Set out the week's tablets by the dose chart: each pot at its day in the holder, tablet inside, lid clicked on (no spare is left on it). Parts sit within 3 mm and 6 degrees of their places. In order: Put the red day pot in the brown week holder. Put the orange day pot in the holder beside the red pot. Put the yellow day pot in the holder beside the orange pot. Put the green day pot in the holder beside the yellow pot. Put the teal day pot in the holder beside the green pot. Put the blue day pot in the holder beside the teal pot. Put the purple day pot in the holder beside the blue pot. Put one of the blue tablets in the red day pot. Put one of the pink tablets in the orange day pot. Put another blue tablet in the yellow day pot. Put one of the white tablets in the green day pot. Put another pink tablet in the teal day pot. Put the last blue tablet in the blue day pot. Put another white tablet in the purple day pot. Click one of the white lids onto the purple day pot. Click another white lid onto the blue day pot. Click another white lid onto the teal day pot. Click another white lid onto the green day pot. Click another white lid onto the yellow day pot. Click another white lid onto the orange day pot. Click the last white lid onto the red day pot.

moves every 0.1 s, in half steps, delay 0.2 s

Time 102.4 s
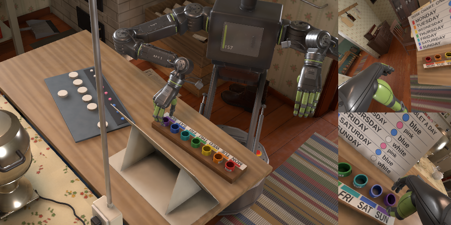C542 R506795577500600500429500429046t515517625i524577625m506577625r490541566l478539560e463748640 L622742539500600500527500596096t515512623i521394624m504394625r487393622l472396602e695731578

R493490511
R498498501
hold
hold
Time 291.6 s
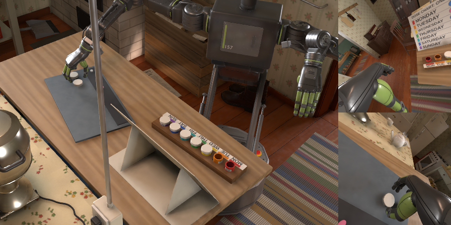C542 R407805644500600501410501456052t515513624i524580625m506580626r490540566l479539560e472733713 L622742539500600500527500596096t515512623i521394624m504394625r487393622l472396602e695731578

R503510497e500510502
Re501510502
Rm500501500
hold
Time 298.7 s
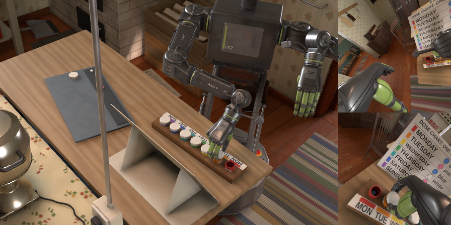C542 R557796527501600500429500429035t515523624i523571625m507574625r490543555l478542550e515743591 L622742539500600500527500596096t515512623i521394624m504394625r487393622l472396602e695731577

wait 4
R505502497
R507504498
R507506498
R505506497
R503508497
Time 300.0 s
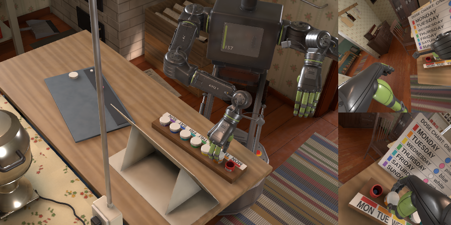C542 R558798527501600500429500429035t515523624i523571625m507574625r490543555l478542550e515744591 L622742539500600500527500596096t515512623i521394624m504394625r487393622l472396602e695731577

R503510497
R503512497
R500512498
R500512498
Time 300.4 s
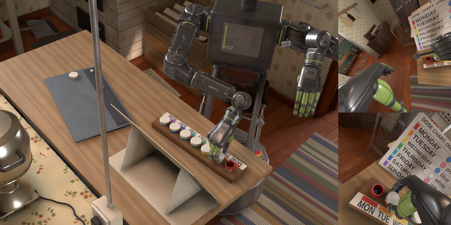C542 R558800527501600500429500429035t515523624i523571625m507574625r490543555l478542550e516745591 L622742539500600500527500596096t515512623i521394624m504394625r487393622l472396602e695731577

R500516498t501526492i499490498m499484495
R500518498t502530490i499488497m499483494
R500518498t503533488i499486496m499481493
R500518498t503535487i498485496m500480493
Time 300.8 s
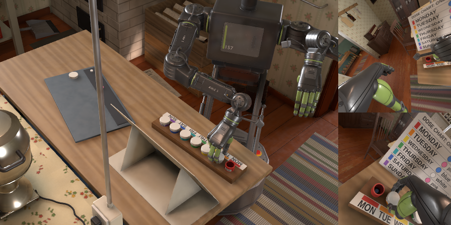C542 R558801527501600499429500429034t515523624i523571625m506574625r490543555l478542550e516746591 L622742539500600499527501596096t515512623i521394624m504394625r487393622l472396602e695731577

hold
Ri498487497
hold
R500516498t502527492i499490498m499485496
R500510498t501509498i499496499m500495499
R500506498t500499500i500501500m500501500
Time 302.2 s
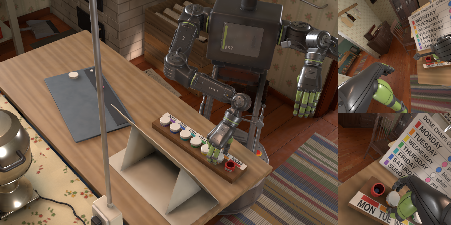C542 R558801527501600500429500429052t515513624i524579625m506580625r490541561l478540556e516746591 L622742539500600500527500596096t515512623i521394624m504394625r487393622l472396602e695731577

R497474503r500500502
R487472509r500500502e474478506
R467480523e453478513
R447492540502502500500
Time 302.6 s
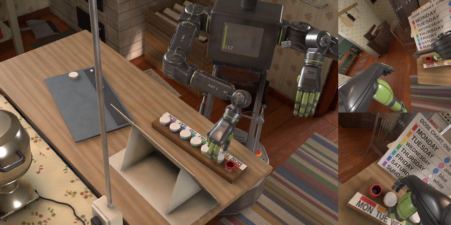C542 R556795528501600500429500429052t515513624i524580626m506579626r490540565l479539559e513743591 L622742539500600500527500596096t515512623i521394624m504394625r487393622l472396602e695731577

R430500559502504500500
R417500568500506500500
R412502573502506500500
R410502572502506500500e404494569
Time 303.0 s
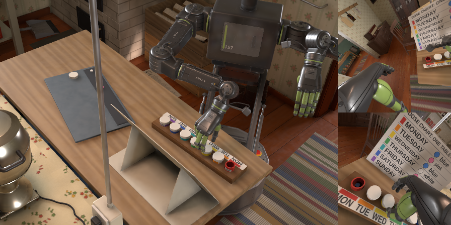C542 R542794540500600499427500431052t515513624i524580626m506579626r490540566l479539560e496742599 L622742539500600500527500596096t515512623i521394624m504394625r487393622l472396602e695731577

R412502573502506500500e409488576
R412502573502506500500
R412500573502506500500
R410500572502506500500
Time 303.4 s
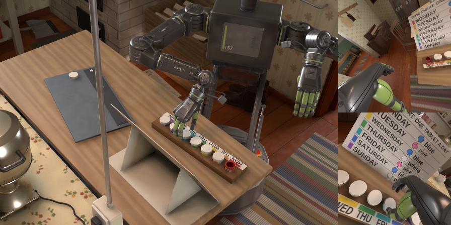C542 R522794557500600499424500435052t515513624i524580626m506579626r490540566l479539560e477741614 L622742539500600500527500596096t515512623i521394624m504394625r487393622l472396602e695731577

R410502572502506500500e435490609
R412502573502506500500
R412500573502506500500
R412502573502506500500
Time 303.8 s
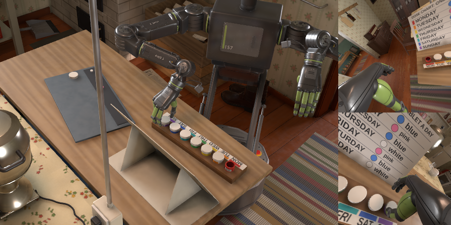C542 R502794573500600499421500438052t515513624i524580626m506579626r490540566l479539560e463740637 L622742539500600499527501596096t515512623i521394624m504394625r487393622l472396602e695731578

R412500573502506500500
R412500573502504500500
R412500573502504500500
R412500573500506500500
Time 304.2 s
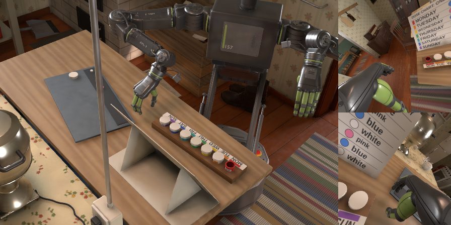C542 R482794590500600500419500441052t515513624i524579626m506579626r490540566l479539560e457738665 L622742539500600500527500596096t515512623i521394624m504394625r487393622l472396602e695731578

R414500573500506500500
R412500573502506500500e531488623
R412500571502506500500e537492615
R412500571500506500500e544494602
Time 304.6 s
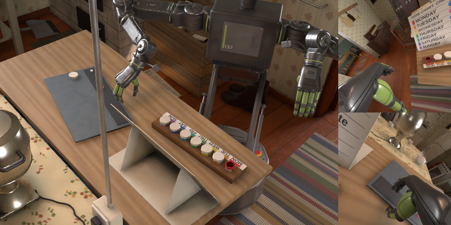C542 R462794607500600501417501445052t515513624i524580626m506579626r490540566l479539560e462735692 L622742539500600500527500596096t515512623i521394624m504394625r487393622l472396602e695731578

R410500572500506500500
R409502574500506500500
R412500573500506500500
R412498573501506502500e537494551
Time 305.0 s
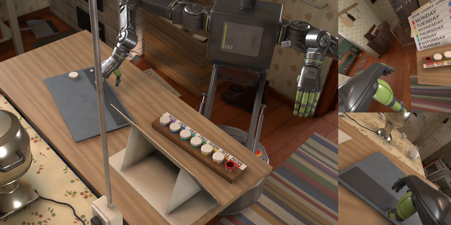C542 R442794623501600501414501448052t515513624i524579626m506579626r490540566l479539560e470733710 L622742539500600500527500596096t515512623i521394624m504394625r487393622l472396602e695731578

R412500573501506502500e532498543
R412500573500506500500e526498529
R412500573500506500500e516496518
R414500571502506500500e510500511
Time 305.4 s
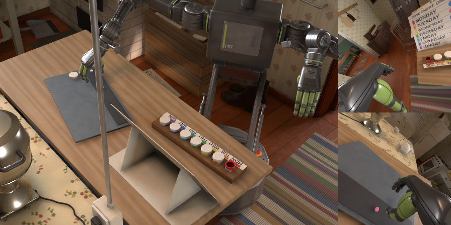C542 R422795640501600501412501452052t515513624i524579626m506579626r490540566l479539560e476732718 L622742539500600499527501596096t515512623i521394624m504394625r487393622l472396602e695731578

R425500560500504502500e505498505
R440504549500504502500e500504500
R454508536e497508497
R469518525e497508497
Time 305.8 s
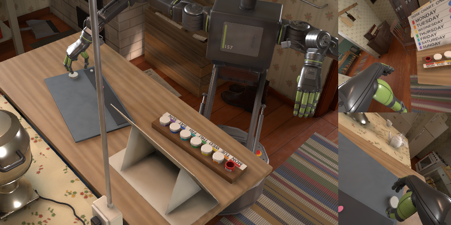C542 R405795654501600501411501455052t515513624i524579626m506579626r490540566l479539560e477732719 L622742539500600500527500596096t515512623i521394624m504394625r487393622l472396602e695731578

R485522511
R496518501
R502510499
R503502497
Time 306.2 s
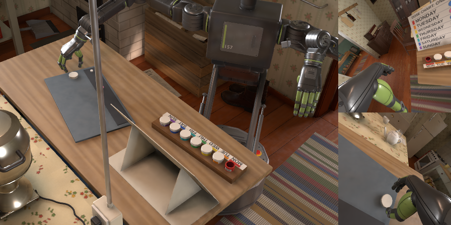C542 R400799658500600501411501455052t515513624i524579626m506579626r490540566l479539560e476733718 L622742539500600500527500596096t515512623i521394624m504394625r487393622l472396602e695731578

hold
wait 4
R505498497
hold
hold
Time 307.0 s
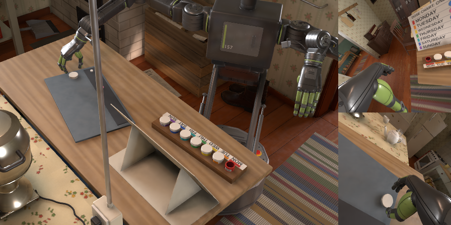C542 R400800658500600501410500455052t515513624i524579626m506579626r490540566l479539560e477733718 L622742539500600500527500596096t515512623i521394624m504394625r487393622l472396602e695731578

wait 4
R501518496
R501536496
R501538496
R503530497
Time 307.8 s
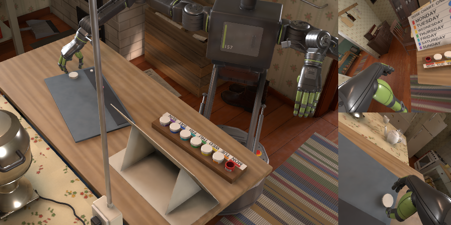C542 R400802658500600501410500455052t515513624i524579626m506579626r490540566l479539560e476733718 L622742539500600500527500596096t515512623i521394624m504394625r487393622l472396602e695731578

R503520497
R503510497
hold
Rm500501500
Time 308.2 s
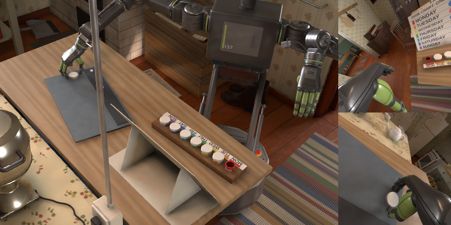C542 R400808657500600501410500455051t515513624i524579626m506579626r490540566l479539560e475734716 L622742539500600500527500596096t515512623i521394624m504394625r487393622l472396602e695731578

hold
Ri500500499
Rt500506501i500494500m500494500
Rt501504501i500498500m500498500
R503500497t501515498i499493499m500492498r500500498l500501498
Rt502528493i499485497m500486496r500500497l501500497
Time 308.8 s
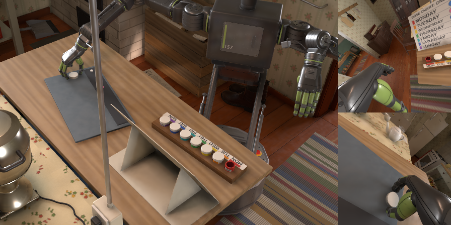C542 R400808657500600501410500455045t515517625i524577626m506577626r490540566l479539560e475734716 L622742539500600500527500596096t515512623i521394624m504394625r487393622l472396602e695731578

Rt503537487i498480495m499481494l501500497
R504498499t503533488m499481494r500500497l501500497
Rt503530489i498484496r500500497
R503496497t501523493i499489498m501485496r500500497l500500498
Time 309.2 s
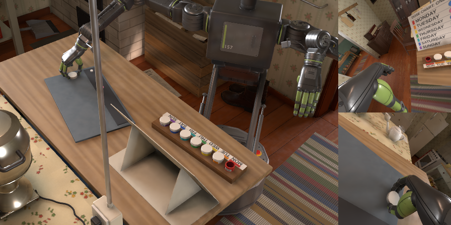C542 R400808657500600501410500455034t516524624i524572625m505574625r490540563l479539556e475734716 L622742539500600500527500596096t515512623i521394624m504394625r487393622l472396602e695731578

R501490496r500500497l500500498
R503480497l500500498
R505466495r500501497l500501498
R511454490
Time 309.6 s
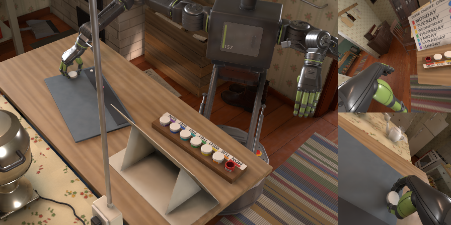C542 R400806657500600501410500456035t516524624i524572625m506574625r490540559l479539553e475733717 L622742539500600500527500596096t515512623i521394624m504394625r487393622l472396602e695731578

R526452478500498500500
R545456462500496500500r499501499l500501499e511500513
R564470444502494500500e505502505
R577484431500492498500t501525492i498488497m499484495r499501499l500501499e500500500
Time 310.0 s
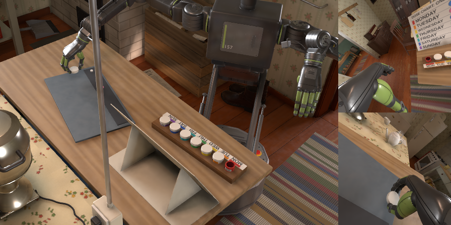C542 R406796653500600501411500454035t516524624i524572625m506574625r490541557l479540552e477732719 L622742539500600500527500596096t515512623i521394624m504394625r487393622l472396602e695731578

R585494426500492498500t502529490i498486496m499482494r500501499e497502497
R587498425500492500500t502532488i498484496m499481493
R587500425500492500500t502534488i498483496m500480493r500501499
R586500427500492498500
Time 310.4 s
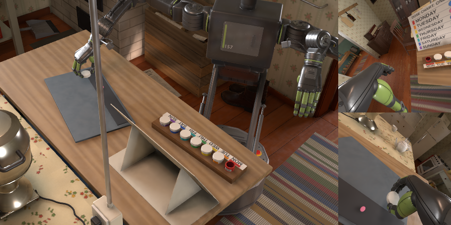C542 R423794638500600501414500449034t516524624i524571625m505574625r490542556l478541551e476732718 L622742539500600500527500596096t515512623i521394624m504394625r487393622l472396602e695731578

R586500427500492498500
R586500427500492500500e475510467
R585500426500492500500e472512456
R585500426500492500500e468510447
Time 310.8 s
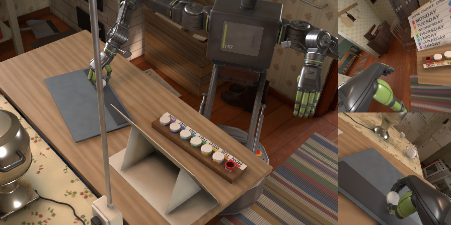C542 R442794623500600501417500444034t515523624i524571625m506574625r490543556l478541551e470733710 L622742539500600500527500596096t515512623i521394624m504394625r487393622l472396602e695731578

R587500425500492500500
R587500425500492498500
R586502427500492498500
R585500426500492500500
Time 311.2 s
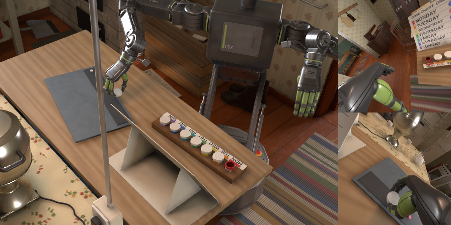C542 R461794607500600501420500439034t515523624i524571625m506574625r490543556l478541551e462735694 L622742539500600500527500596096t515512623i521394624m504394625r487393622l472396602e695731578

R585500426500492500500
R586500427500492500500
R586500427500492500500
R585500426500494500500e505506392
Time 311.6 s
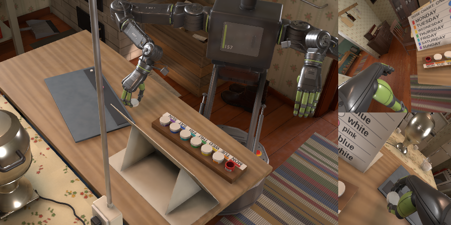C542 R479794591500600501424500435034t515523624i524571625m506574625r490543556l478541551e457738670 L622742539500600500527500596096t515512623i521394624m504394625r487393622l472396602e695731578

R585502426500494500500t503531489i498486496m500482494e512502394
R585500426500492500500t502525492i498489497m500485495l500501500
R586500427500492500500t502524493i498490498
R586500427500492500500
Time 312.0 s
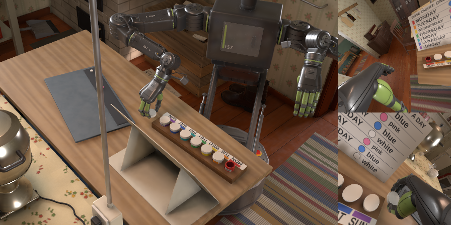C542 R498794575500600501428500431034t515523624i524571625m506574625r490543556l478542551e461739644 L622742539500600500527500596096t515512623i521394624m504394625r487393622l472396602e695731578

R585500426500492500500m500486496e548504407
R585502426500492500500e550502416
R585502426498492500500e554502423
R586500427498492500500t502526492i499488497m499485495e559502428
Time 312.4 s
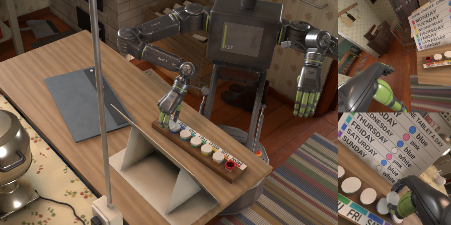C542 R516794560500600501432501427035t515523624i524571625m506574625r490543556l478542551e472741621 L622742539500600500527500596096t515512623i521394624m504394625r487393622l472396602e695731578

R586500427500492500500t503529490i498486496m499483494e564504434
R585500426500492500500t503533488i498484496m499481493e569500437
R585502426498492500500t503534487
R584500428498492500500i498484496m500481493
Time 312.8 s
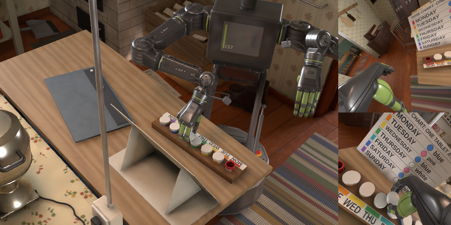C542 R535794544500600501436501423034t516523624i523571625m505573625r490543556l478542551e488741604 L622742539500600499527501596096t515512623i521394624m504394625r487393622l472396602e695731578

R586498427498492500500
R584502428498494500500
R574502434498494500500e578498468
R564502442e570490476
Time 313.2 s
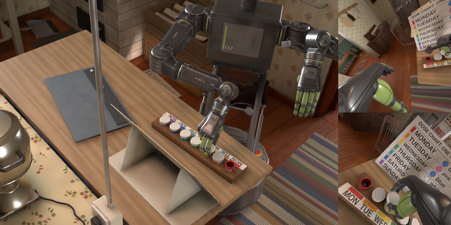C542 R554794529500600501441501420034t516524624i524571625m505574625r490543556l478542551e507742593 L622742539500600500527500596096t515512623i521394624m504394625r487393622l472396602e695731577

R551502453498496500500e558498484
R540506465e544502488
R525508475e529502493
R517510484t502527492i498487497m501484495
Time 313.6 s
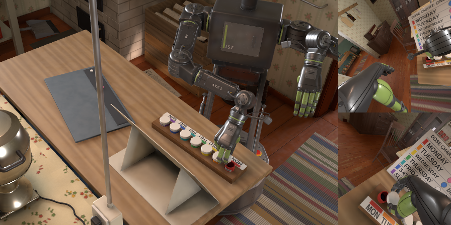C542 R565794519500600501443501418034t516524624i524571625m505574625r490543556l478542551e522742589 L622742539500600499527501596096t515512623i521394624m504394625r487393622l472396602e695731577

Rt501523493i499489497m501485495
hold
Rm500486495
R501502496
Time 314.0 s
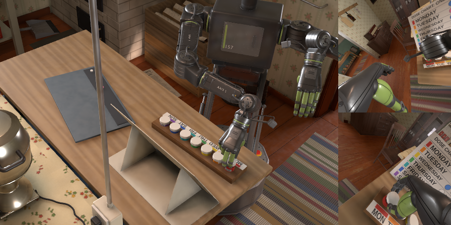C542 R567795517500600500443500418034t515523624i524571625m506573625r490543556l478542551e525742588 L622742539500600500527500596096t515512623i521394624m504394625r487393622l472396602e695731577

hold
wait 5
R500504498
hold
R501504496
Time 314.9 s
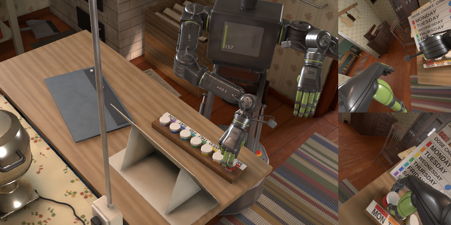C542 R567796517500600500443500418034t515523624i524570625m507573625r490543556l478542551e525743588 L622742539500600500527500596096t515512623i521394624m504394625r487393622l472396602e695731578

hold
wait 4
R504502499
R506506500
R505510497
